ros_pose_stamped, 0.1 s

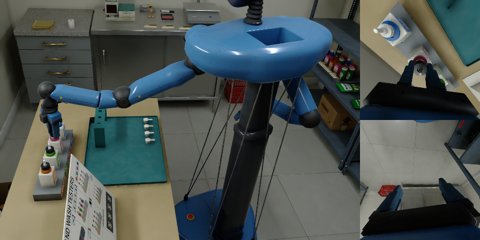R 211 -215 18, 52 0 -85, 0 100 0, 94. L 254 835 154, 1 1 -100, -93 -38 -1, 32. Base. Camera -1100 924 1160, 71 -39 -58, -43 -90 7
right_pose: {position: {x: 0.2108, y: -0.2152, z: 0.0177}, orientation: {x: 0.000, y: 0.963, z: -0.001, w: 0.271}}
right_gripper: {position: 0.0940}
left_pose: {position: {x: 0.2543, y: 0.8346, z: 0.1537}, orientation: {x: -0.830, y: 0.558, z: 0.001, w: 0.008}}
left_gripper: {position: 0.0322}
base: {forward: 0.0000, left: 0.0000, turn_left: 0.000}

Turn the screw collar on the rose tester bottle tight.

right_pose: {position: {x: 0.2109, y: -0.2150, z: 0.0177}, orientation: {x: 0.000, y: 0.963, z: -0.001, w: 0.271}}
left_pose: {position: {x: 0.2536, y: 0.8341, z: 0.1524}, orientation: {x: -0.680, y: 0.734, z: -0.005, w: 0.008}}
left_gripper: {position: 0.0004}
